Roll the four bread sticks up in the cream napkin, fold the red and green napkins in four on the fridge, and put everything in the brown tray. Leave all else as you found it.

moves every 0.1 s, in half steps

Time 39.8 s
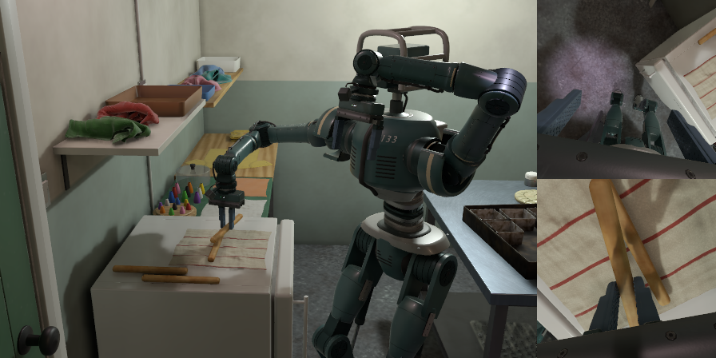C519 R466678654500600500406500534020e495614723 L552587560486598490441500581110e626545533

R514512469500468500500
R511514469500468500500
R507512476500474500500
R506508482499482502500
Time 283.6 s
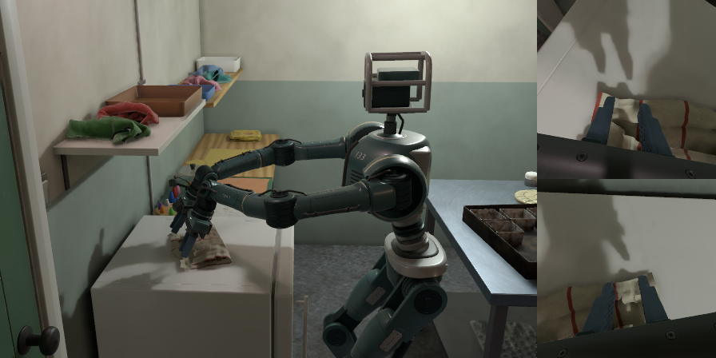C519 R418683662446583485473499596030e514627704 L433683617457589487472500596030e509627569

R485526498 L488528497
R492520498499500502500 L494522499e499502506
R496520500499500502500 L497518498e502502501
R497516501 L498514499
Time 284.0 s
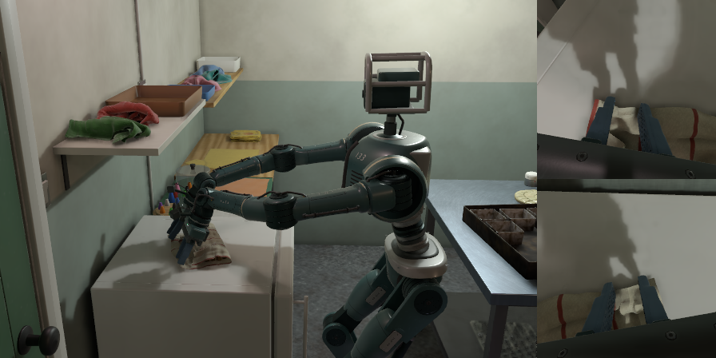C519 R415688662444582485473499596030e514631700 L432688616457589487472500596030e508629571

R500512500 L500514500
R501510498 L498508499
L500504500
L500502500
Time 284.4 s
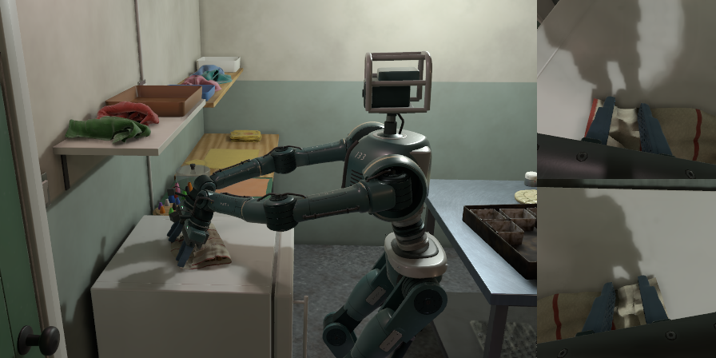C519 R415690662444582485472499596030e514632699 L431690616457589487472500596030e509630571

R499502502
hold
hold
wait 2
R501502498500500500496 L499502502500500500496
